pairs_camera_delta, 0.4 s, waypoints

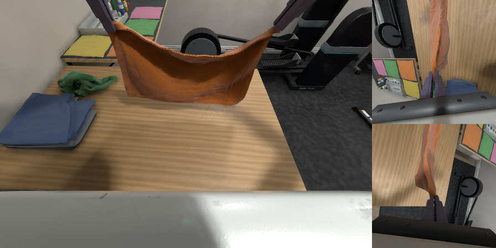R 245 -261 356, -11 16 98, -1 -99 16, 3. L -195 -255 351, -9 16 98, 2 99 -16, 6. Base. Head 0 57. Camera 1329, 0 -54 -84

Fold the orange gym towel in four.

R: position x=-7 y=-1 z=-34 rotation rx=+1.0 ry=+2.6 rz=+1.6 grip=+3 | L: position x=-6 y=-16 z=-23 rotation rx=+1.3 ry=+1.4 rz=+2.1 grip=+1 | base forward=+0 left=+0 turn_left=+0.0
